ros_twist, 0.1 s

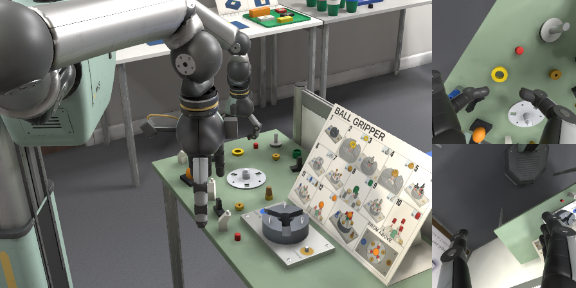R 361 -300 396, 0 0 -100, 0 100 0, 126, tips 0 -75 145, 23 74 147, 0 74 147, -23 74 147. L 404 546 65, -1 -1 -100, 91 -42 0, 47, tips 0 34 130, 23 -102 129, 0 -31 130, -23 -102 129. Base. Camera 440 -1092 897, -6 88 -46, 100 5 -4

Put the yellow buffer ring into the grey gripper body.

right_twist: {linear: {x: 0.000, y: 0.000, z: 0.000}, angular: {x: 0.00, y: 0.00, z: 0.00}}
right_gripper: {position: 0.126}
right_thumb: {thumb_x: 0.000, thumb_y: 0.000, thumb_z: 0.000}
right_index: {index_x: 0.000, index_y: 0.000, index_z: 0.000}
right_middle: {middle_x: 0.000, middle_y: 0.000, middle_z: 0.000}
right_ring: {ring_x: 0.000, ring_y: 0.000, ring_z: 0.000}
left_twist: {linear: {x: -0.002, y: 0.004, z: 0.002}, angular: {x: 0.00, y: 0.00, z: 0.00}}
left_gripper: {position: 0.048}
left_thumb: {thumb_x: 0.000, thumb_y: -0.021, thumb_z: -0.037}
left_index: {index_x: 0.000, index_y: 0.000, index_z: 0.000}
left_middle: {middle_x: 0.000, middle_y: 0.000, middle_z: 0.000}
left_ring: {ring_x: 0.000, ring_y: 0.000, ring_z: 0.000}
cmd_vel: {linear: {x: 0.000, y: 0.000}, angular: {z: 0.00}}
